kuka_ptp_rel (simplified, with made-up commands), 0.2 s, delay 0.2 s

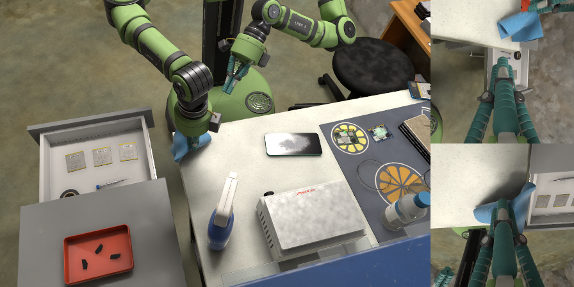R joints 94 39 -93 66 93 -90 -1, 588 -277 324, 2 0 -100, 48 -88 1, 6. L joints 55 9 -69 119 22 -79 135, 453 -152 345, 59 -58 -57, 40 -40 82, 2. Torso joints 560. Camera 1010 -369 1051, -48 17 -86, 25 97 5

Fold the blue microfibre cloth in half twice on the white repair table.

R: PTP_REL {A1 2.74, A2 -0.94, A3 -1.05, A4 -1.08, A5 1.75, A6 -1.53, A7 -0.11}
R: GRIP(7.1)
L: PTP_REL {A1 -0.08, A2 0.04, A3 -0.06, A4 -0.07, A5 -0.07, A6 0.13, A7 -0.01}
L: GRIP(0.0)
